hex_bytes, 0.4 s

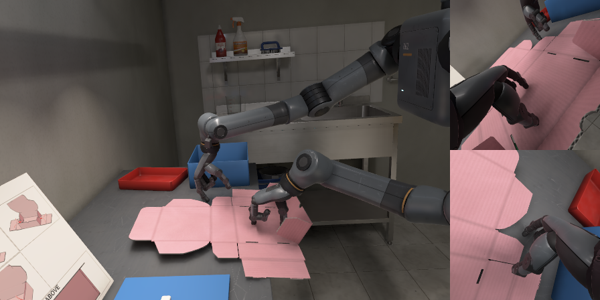R -58 427 1129, 49 86 -14, -83 51 24, 47, tips 17 3 123, 27 89 125, 6 44 75, -13 40 66. L 79 450 915, -12 99 7, 94 14 -31, 46, tips 17 0 124, 27 -81 126, 6 -43 74, -13 -41 67. Base. Camera 469, -2 25 97, 100 7 0

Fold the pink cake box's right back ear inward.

8008008008008008008458008008008008008008008008008008008007FF80E8078B78188097B580080080080F79F7FF800800800800800800800800800
